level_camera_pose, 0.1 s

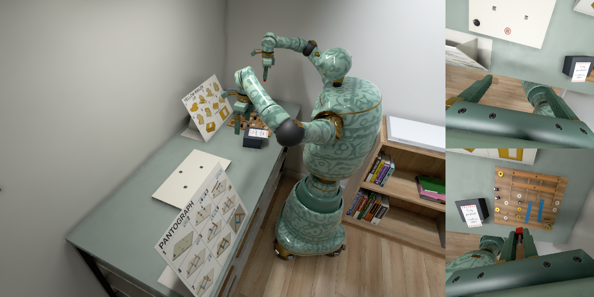R 266 609 1465, 0 100 0, 8 0 100, 15. L 90 591 900, -1 100 0, 43 0 90, 110. Base. Camera 937, 0 63 78, 100 -1 0
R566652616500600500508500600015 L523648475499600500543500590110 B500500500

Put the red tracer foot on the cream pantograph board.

R566652616501600500508499600000 L522648475500600500543500590110 B501516500
